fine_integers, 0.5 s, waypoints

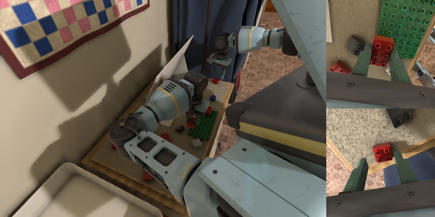R 639 -330 62, -1 0 -100, 97 25 -1, 46. L 445 26 74, -1 1 -100, -88 -47 0, 30. Base. Camera 51 396 668, 63 -36 -69, -55 -83 -7
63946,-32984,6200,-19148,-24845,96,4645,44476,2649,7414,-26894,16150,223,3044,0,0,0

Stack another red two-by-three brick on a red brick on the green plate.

64150,-33093,6112,-19169,-24900,99,4645,44217,-3641,5420,-27424,15270,204,0,-1,-18,0
